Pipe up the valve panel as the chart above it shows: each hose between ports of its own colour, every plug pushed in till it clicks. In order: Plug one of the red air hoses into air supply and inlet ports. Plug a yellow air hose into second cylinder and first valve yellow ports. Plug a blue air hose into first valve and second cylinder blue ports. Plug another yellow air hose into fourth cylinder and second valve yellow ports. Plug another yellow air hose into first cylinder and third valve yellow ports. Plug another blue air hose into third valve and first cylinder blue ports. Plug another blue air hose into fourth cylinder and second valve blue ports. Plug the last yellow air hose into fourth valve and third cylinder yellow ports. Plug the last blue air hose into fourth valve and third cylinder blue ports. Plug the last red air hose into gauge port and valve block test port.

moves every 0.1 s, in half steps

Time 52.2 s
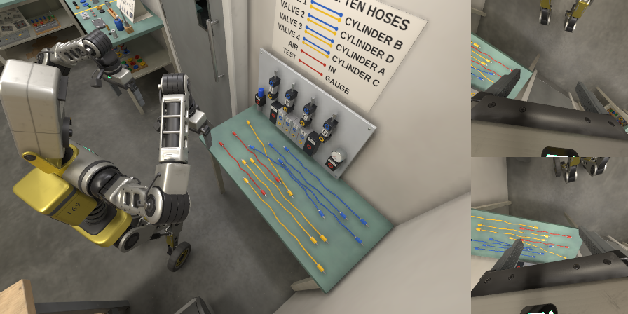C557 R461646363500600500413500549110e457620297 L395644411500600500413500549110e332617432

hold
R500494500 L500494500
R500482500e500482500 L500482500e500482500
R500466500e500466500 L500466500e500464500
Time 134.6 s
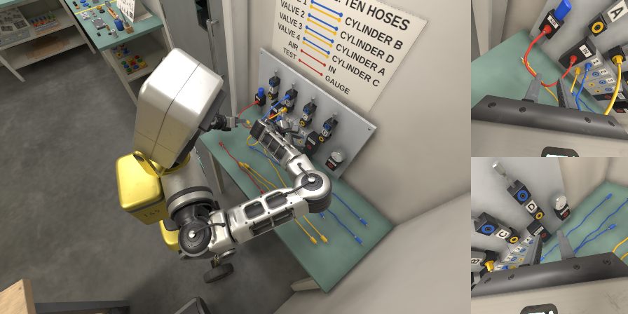C557 R560681380578560517508517402030e544629307 L499711440565553554576459450031e422650460

R523536422494526502500 L481516470503470518500
R522534420496526501500 L485518462498470518500e612536491
R522534420496526501500 L487522458497470520500
R523534422496526501500 L490522455495470521500
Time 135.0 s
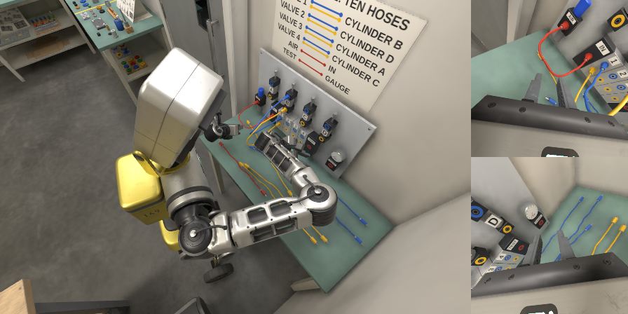C557 R565689363580561499488514402030e547632300 L495715432544561566590470468031e444658458

R521536423496526501500 L491524450491472521500e600524471
R521538423496526501500 L492522447490472520500e624482460
R523540425496526501500 L494518450493472517500e618472455
R520542429497528502500 L499516447493470515500e598486447
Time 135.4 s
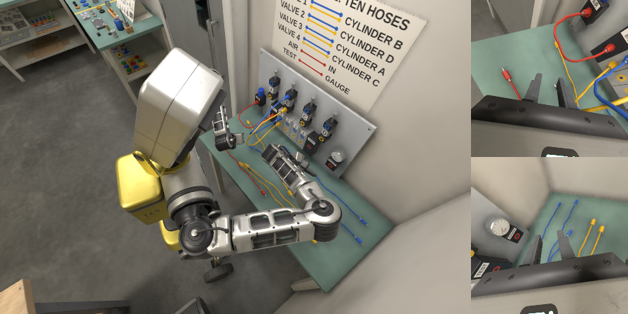C557 R570697346577561481469511406030e548637292 L493720421520570569598482490031e469658450

R519544430495528503500 L501520440492468513500e581504442
R518548433494526502500 L507518434494466512500e573510438
R520550434494528502500 L511518433495466511500e566506438
R519552437497528502500 L513518439495466511500e554502442
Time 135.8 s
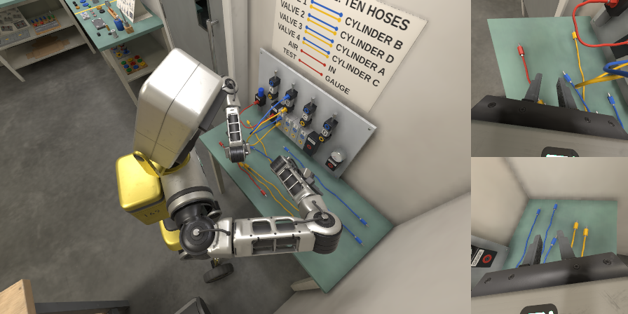C557 R574707331570561463449507414030e549643287 L495724407496573568598491516031e486659437

R519554437497528502500 L514516451496466508500e541500451
R519554437495528503500 L515514462497464507500e531498461
R517554438495526503500 L517512473499464506500e526494467
R517554444497524502500 L518512480501466504500e522490472
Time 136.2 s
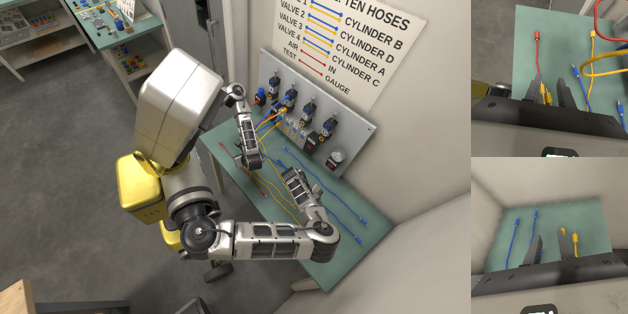C557 R579720316559561447432503427030e549650283 L498727398474573563591497542031e493658427

R516552450498522504500 L517512486502466506500e519490474
R515546455500518503500 L518516487501470504500e515492477
R513542463498514501500 L519522489500476503500e516496474
R510536473498510501500 L516524488500482503500e511506477
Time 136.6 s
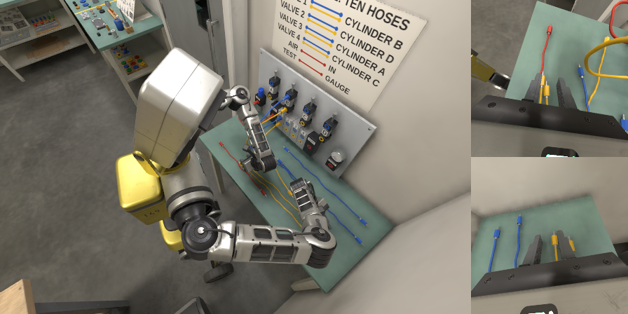C557 R582730306550561438422501437030e548656281 L502731395457572555579499562031e497657421

R507530483 L515524490500490503500e506514481
R505522489500502500500 L510522493500496500500
R503514493 L505518497
R502506499 L503510498
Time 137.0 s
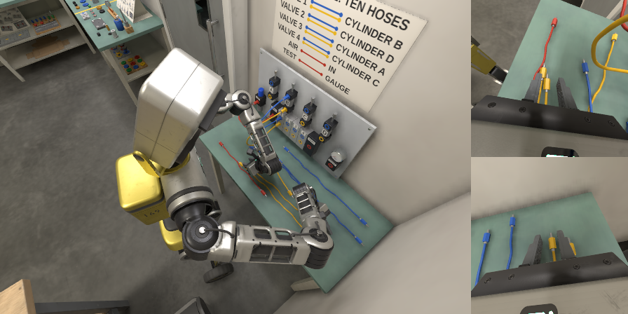C557 R583735303548561437420500440030e547659281 L505736393454571553575500566031e498660418

hold
R500500500
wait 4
L498498501
hold
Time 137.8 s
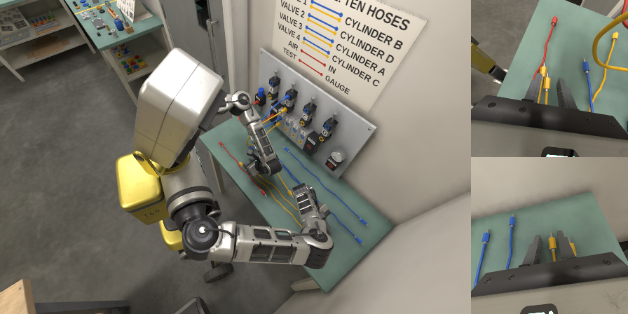C557 R583736303548561437420500439030e547659281 L505736393454571553576499566031e498660418

hold
hold
R500512500501502502494 L500512503507494510493
R500524500 L496524505514488517500
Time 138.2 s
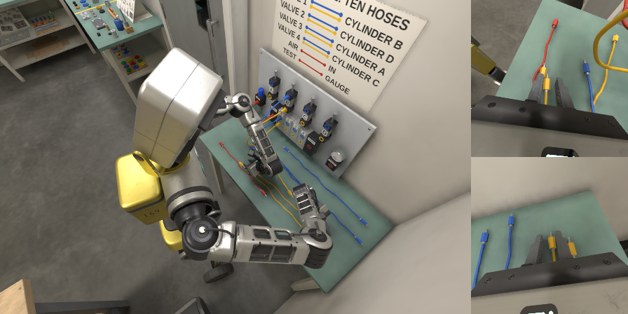C557 R583737303547562437420500440024e547660281 L504737394449567554573501568024e499661416

R500522500 L497526502512490513500
R500510500 L498522501507494507496
R500502500 L503516505
R500502500500502500500 L510510510
